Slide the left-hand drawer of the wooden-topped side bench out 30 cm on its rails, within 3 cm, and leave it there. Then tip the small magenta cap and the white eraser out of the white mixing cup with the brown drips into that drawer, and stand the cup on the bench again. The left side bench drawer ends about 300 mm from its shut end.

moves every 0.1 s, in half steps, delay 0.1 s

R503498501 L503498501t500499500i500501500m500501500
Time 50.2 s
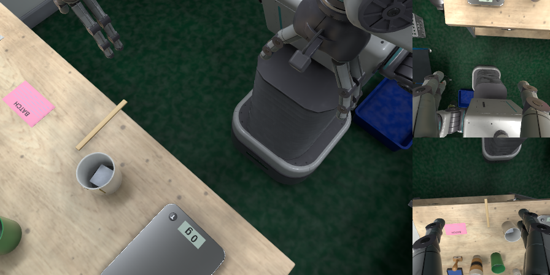C566 R436610357500600500574500433126t500425646i512574647m488574647e453595442 L531597318500600500426500567126t500575645i512426647m488426647e613583300

R509502495497500503500t500506500i500494500m500494500 L505508496500500504500t500494500i500506500m500506500
R517512483493502511500t500512500i500489500m500489500 L508526486500498511500t500488500i500512500m500512500
R527524469490506519500t500511500i500489500m500489500 L511550472499496520500t500489500i500511500m500511500e541546455
R536534454486508525500t500503501i500498501m500498501 L516572462499496526500t500490500i500511500m500511500e557568441
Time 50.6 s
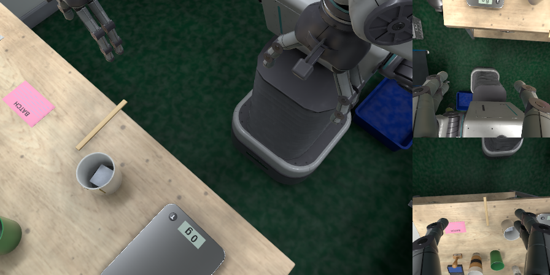C566 R439614353493600496573503431110t500436646i512563647m488563647e453595443 L532603316492600499425495566110t500564646i512437647m488437647e618588295

R538540447483508528500t500514502i500490502m500490502 L516584456499496532500t500493500i500511500m500511500e566586437
R539544443480508531500t500500499i500498499m500498499e490514489 L517590453498494535500t500495500i500511500m500511500e577594444
R537546444478508532500t500499498e487520481 L517594453498494535500t500495500i500511500m500511500
R531544446477510530500t500502500i500498500m500498500e489518476 L515592454498494535500t500494500i500511500m500511500
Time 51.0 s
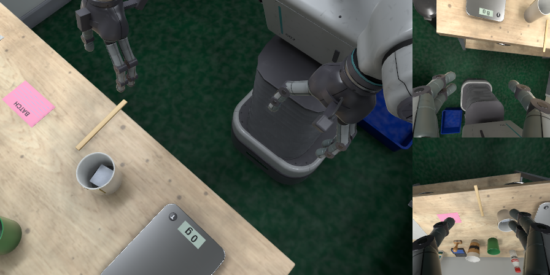C566 R446623341470594484567508426103t500439646i512559647m488559647e451597442 L534623305468595497426477563090t500557646i512450647m488450647e635606284

R527546447477510530500t500519501i500487501m500487501e486524467 L515594454498494535500t500492500i500511500m500511500
R527544445477510530500t500499500i500502500m500502500e490520461 L515592454498496535500t500491500i500511500m500511500
R525546446476510528500 L515594454499496537500t500491500i500512500m500512500
R519546448476512528500 L513596455499494537500t500491500i500512500m500512500
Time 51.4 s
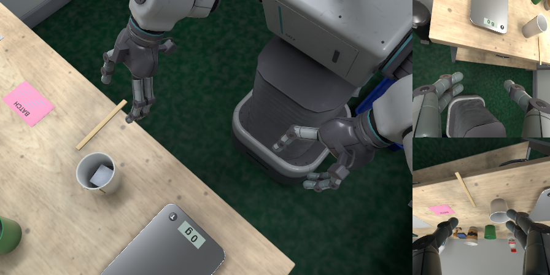C566 R451633329449582472559509420098t500443647i512558648m488558648e450600436 L536643295445583494432459561067t500547646i512463647m488463647e656626284

R515544448476512528500t500495499 L510594458501492536500t500492500i500512500m500512500
R513544448474512527500 L505594462501492536500t500491500i500506500m500506500
R509544450473510525500 L499590468501494538500t500489500i500505500m500505500
R507542455475510524500 L493586475503494537500t500488500
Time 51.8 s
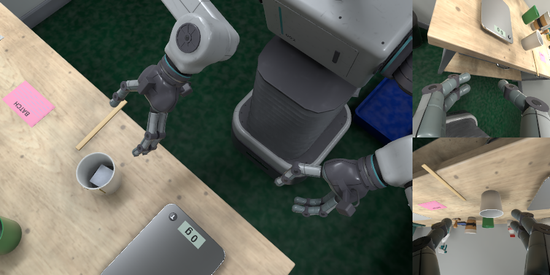C566 R453641318434567465551506414106t500438646i512561647m488561647e451601428 L537661287428568491441444558048t500538646i512473647m488473647e669639290

R504532464480508520500e511508449 L487582481507492536500t500496499i500505499m500505499
R501522474484506514500 L481578488509492537500t500488496i500511497m500511497
R500510487490504508500 L475570496509492537500t500497499i500501499m500501499
R499504498 L471566502511490534500t500498501i500496501m500496501
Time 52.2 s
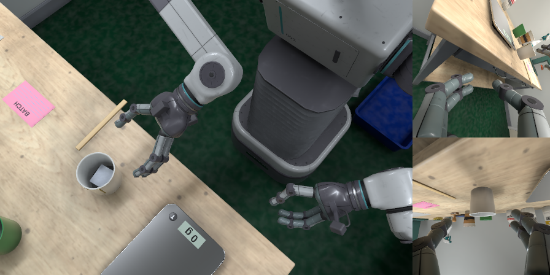C566 R454648310424552461545500411106t500438646i512561647m488561647e453603417 L533680283411544490457425551027t500525644i512481645m488481645e678647298

L473550508510492528500
R499498503 L480530510507496519500i500497501m500497501
L485514510504498511500
L488512513505498507500
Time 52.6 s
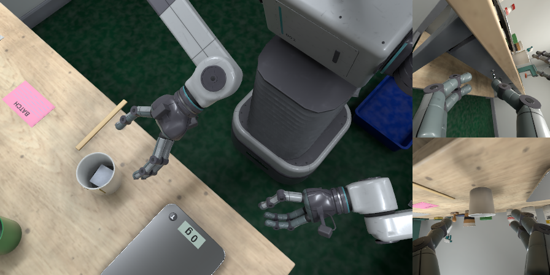C566 R454648310424552461545500411106t500438646i512561647m488561647e453603417 L528688284406531489468417545034t500526646i512475647m488475647e675648295

L487512511505498509500
L487516511505498507500
L487516511505496507500
Re501500497 L486508507503496508500e484508485
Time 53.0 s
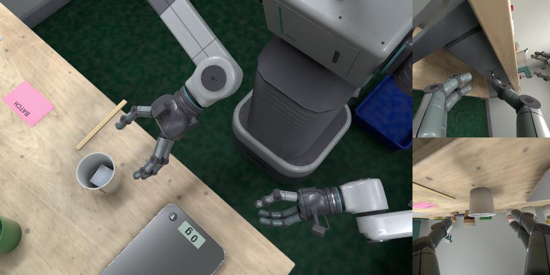C566 R453649310424552462545500411106t500438646i512561647m488561647e452604417 L526692286404526491472413541034t500526646i512475647m488475647e672648292

L486498507501496508500e483524489
L488512513502498506500e489548493
L488500507503498508500e496544501
L491502510505498507500e495548504
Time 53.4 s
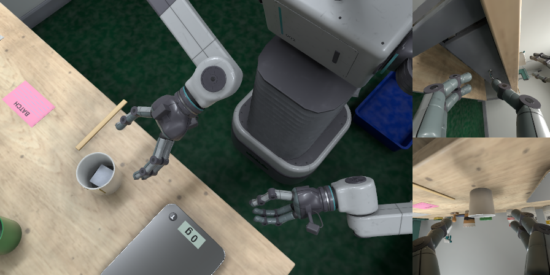C566 R453648310424552461545500411106t500438646i512561647m488561647e453603417 L523693287403522489475411539034t500526646i512475647m488475647e670653291

L489504510505498507500e493556505
L487506511505498507500e494560507
L488508509505498507500e495560510
L493506505505498507500e496552512
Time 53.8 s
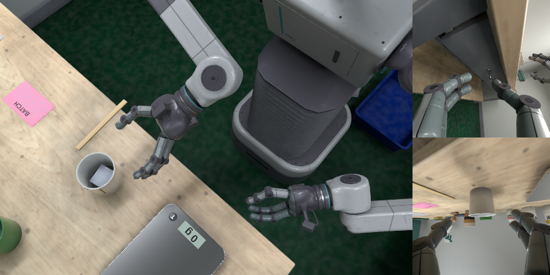C566 R454648310424552461545500411106t500438646i512561647m488561647e453603417 L521694289402519489479409536034t500526646i512475647m488475647e670660292

L494502507502498506500e497552514
L493504509502498506500e493548511
L490504508504498505500e492544512
L486504509505498507500e486510492
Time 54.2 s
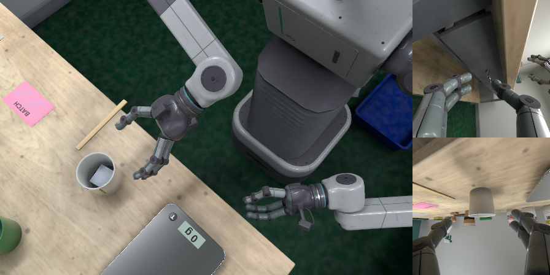C566 R454648310424552461545500411106t500438646i512561647m488561647e453603417 L519695289402515488482408534034t500526646i512475647m488475647e670670295

L467514527512498515500e473564508
L444520544519496523500e458642543
L432526557525494527500e443680577
L427514561525494527500e433662591
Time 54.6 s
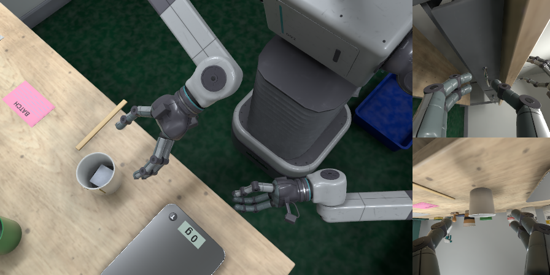C566 R453649310424552461545500411106t500438646i512561647m488561647e453603417 L509700297401501486496402521034t500526646i512475647m488475647e660695303

L428508565524496523500e427632597
L434504563523498521500e428604595
L448500549519498516500e442570573
L463502533512498510500e459544549
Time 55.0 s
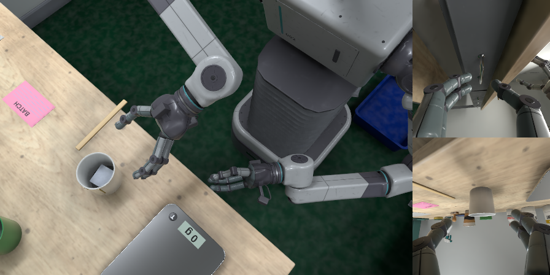C566 R454648310424552461545500411106t500438646i512561647m488561647e453603417 L495701309402488483511401504034t500526646i512475647m488475647e646718322

L481498518e480520520
Le494506502
hold
L501494504
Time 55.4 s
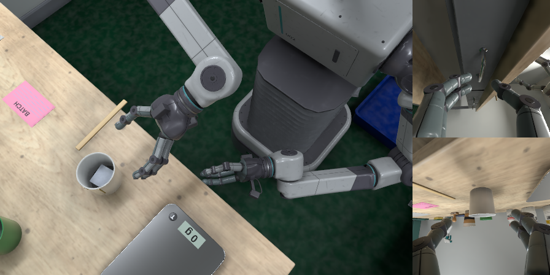C566 R453648310424552461545500411106t500438646i512561647m488561647e453603417 L492701311402487483513401503034t500526646i512475647m488475647e643720326

hold
L501496502
hold
hold
R503496503 L501496502
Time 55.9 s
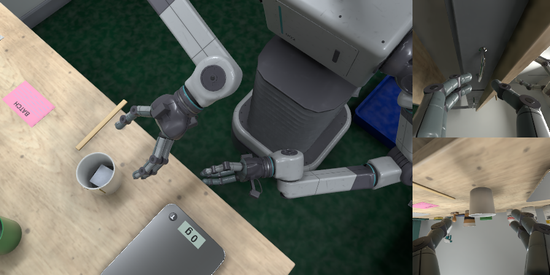C566 R453648310424552461545500411106t500438646i512561647m488561647e453603417 L492701311402487483513401503034t500526646i512475647m488475647e643721326

R503494503 L501494502e502498489
Le503496490
hold
hold
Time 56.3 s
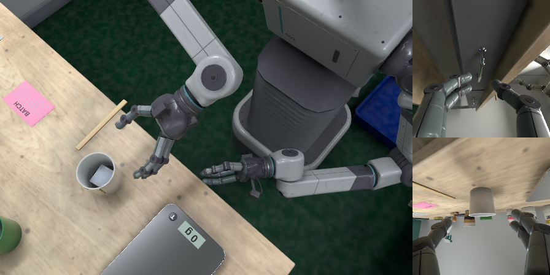C566 R454648310424552461545500411106t500438646i512561647m488561647e453603417 L492701311402487483513401503034t500526646i512475647m488475647e643720325

L481494501t500498500i500501500m500501500
L460490496t500492498i500506499m500506499
L444486493t500497500i500502500m500502500
L439486491t500495499i500504499m500504499
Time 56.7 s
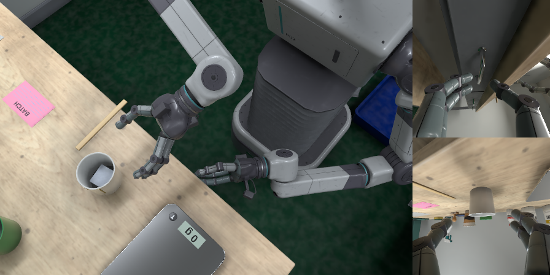C566 R454648310424552461545500411106t500438646i512561647m488561647e453603417 L485700310402487483513401503026t500521645i512479646m488479646e635724329

L441488490502500499500t500487496i500510497m500510497
L450488493t500496500i500504500m500504500
L460490496500500500500t500498501i500503501m500503501
L468492495t500500503i500501502m500501502
